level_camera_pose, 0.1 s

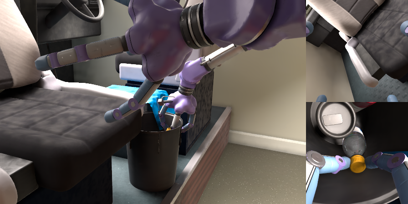R 95 505 1233, -21 96 18, 23 -13 97, 27, tips 0 -29 177, 30 2 179, 0 18 173, -19 0 174. L -96 83 535, -82 29 49, 52 2 85, 195, tips 0 110 179, 110 0 179, 0 -110 179, -110 0 179. Camera 713, 0 30 95, 100 -1 0
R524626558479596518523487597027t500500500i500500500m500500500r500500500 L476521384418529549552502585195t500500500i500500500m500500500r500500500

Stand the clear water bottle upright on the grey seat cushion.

R524625558479596518523487597012t501508497i486494494r501500500
